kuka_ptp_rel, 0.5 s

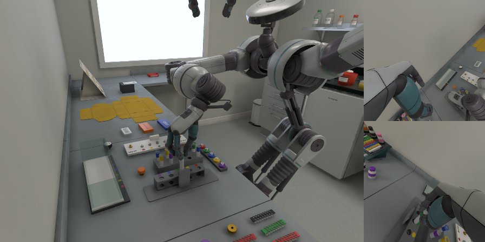R joints 110 -4 -87 99 43 -88 81, 593 360 127, 4 2 -100, 93 36 5, 5, tips 21 46 153, 34 71 155, 9 71 155. L joints 39 117 26 108 113 -80 29, 534 428 583, 0 0 -100, -100 0 0, 36, tips 21 -19 153, 22 -97 154, 8 -54 93. Torso joints 429. Base. Camera 704 1020 544, -15 -90 -40, -99 16 1

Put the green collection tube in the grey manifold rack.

R: PTP_REL {A1 0.27, A2 0.15, A3 -1.40, A4 0.51, A5 -1.83, A6 0.95, A7 1.50}
R: GRIP(0.0)
L: PTP_REL {A1 0.14, A2 -0.05, A3 0.02, A4 -0.11, A5 0.03, A6 -0.12, A7 -0.10}
L: GRIP(36.6)
SET_torso({t1 -1.0})
